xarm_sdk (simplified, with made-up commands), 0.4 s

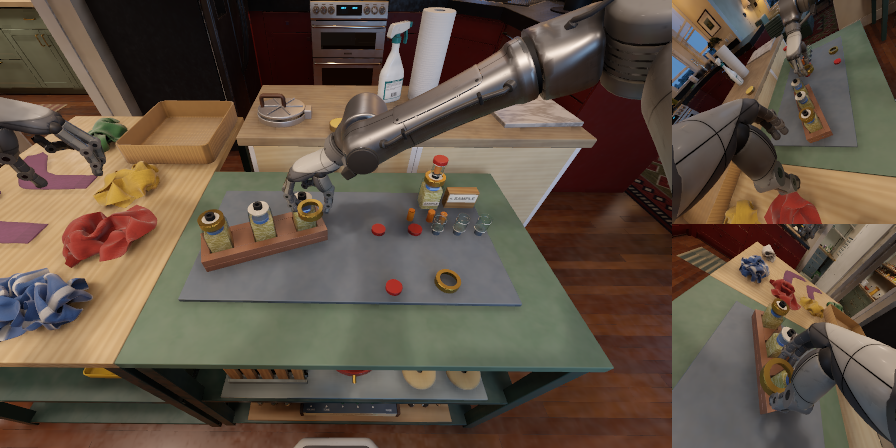R 604 61 174, 0 -1 -100, 25 97 -1, 51, tips 13 17 134, 26 84 135, 7 83 135, -11 46 60. L 544 482 305, 0 0 -100, -54 84 0, 67, tips 12 -9 134, 25 -93 136, 7 -93 135, -11 -43 71. Base. Head 0 46. Camera 136 4 601, 70 0 -72, 0 -100 0
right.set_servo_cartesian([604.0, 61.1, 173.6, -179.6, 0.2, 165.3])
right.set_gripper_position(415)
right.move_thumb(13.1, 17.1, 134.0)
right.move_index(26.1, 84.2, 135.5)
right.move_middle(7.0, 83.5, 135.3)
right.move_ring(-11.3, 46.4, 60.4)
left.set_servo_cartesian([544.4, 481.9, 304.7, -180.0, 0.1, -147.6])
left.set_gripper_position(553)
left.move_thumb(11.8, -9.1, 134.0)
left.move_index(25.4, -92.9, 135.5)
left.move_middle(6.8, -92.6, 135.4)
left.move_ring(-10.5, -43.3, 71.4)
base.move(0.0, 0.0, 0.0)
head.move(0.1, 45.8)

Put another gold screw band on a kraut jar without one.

right.set_servo_cartesian([628.5, 154.9, 185.8, -179.7, -0.1, 176.8])
right.set_gripper_position(292)
right.move_thumb(15.1, 37.0, 131.1)
right.move_index(24.7, 74.2, 134.3)
right.move_middle(6.9, 73.4, 133.4)
right.move_ring(-11.2, 45.8, 60.4)
left.set_servo_cartesian([545.1, 480.4, 305.0, -179.9, 0.2, -147.6])
left.set_gripper_position(555)
left.move_thumb(11.7, -9.4, 134.1)
left.move_index(25.4, -93.6, 135.5)
left.move_middle(6.1, -93.2, 135.4)
left.move_ring(-10.6, -43.9, 71.4)
